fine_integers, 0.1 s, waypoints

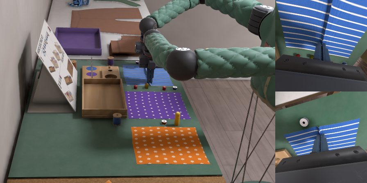R 570 -476 14, 0 0 -100, -99 12 0, 2. L 593 -287 14, 0 0 -100, -99 13 0, 2. Camera 1134 1622 891, -22 -88 -43, -97 22 6
56971,-47634,1363,20851,-23487,48,217,59337,-28745,1351,20698,-23612,30,215

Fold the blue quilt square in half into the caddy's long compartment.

56977,-47635,3331,20900,-23435,-12,0,59343,-28750,3333,20711,-23605,19,60
